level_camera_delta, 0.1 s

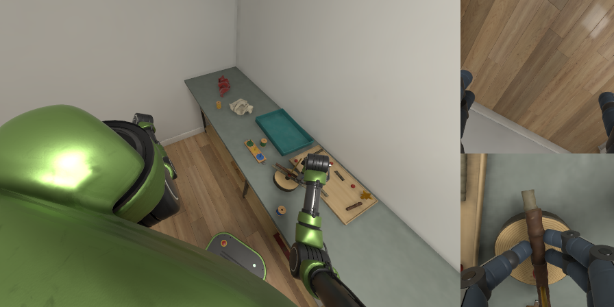R 374 749 351, -6 100 -4, -68 -7 -73, 11, tips 0 -14 145, 12 14 146, -12 14 146. L -485 783 525, 0 100 0, -53 0 -85, 126, tips 0 75 145, 12 -74 147, -12 -74 147. Base. Camera 856, 0 83 56, 100 0 0

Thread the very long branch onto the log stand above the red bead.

R500503501500500500505t500497500i500504500m500503500 L500500500 B500500500
